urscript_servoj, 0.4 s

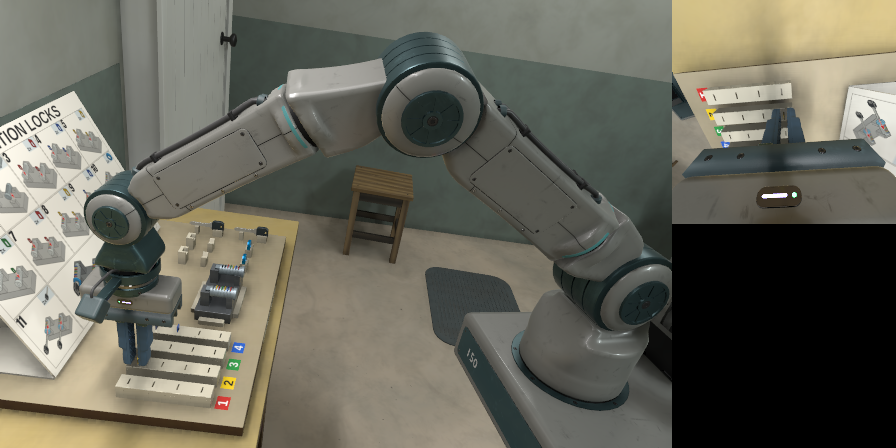R joints -2 51 -16 78 14 54 -94, 670 -80 880, -1 -1 -100, 98 -22 0, 9. Torso joints 519. Base. Camera 572 464 1390, -23 -85 -47, -97 19 14
servoj([-0.0347, 0.8867, -0.2718, 1.3534, 0.2505, 0.9403, -1.6438])
rq_move(234)
set_torso([0.519])
set_base([0.000, 0.000, 0.0000])

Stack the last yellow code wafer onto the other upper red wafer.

servoj([-0.0342, 0.8875, -0.2715, 1.3529, 0.2506, 0.9403, -1.6439])
rq_move(249)
set_base([0.000, 0.000, 0.0001])
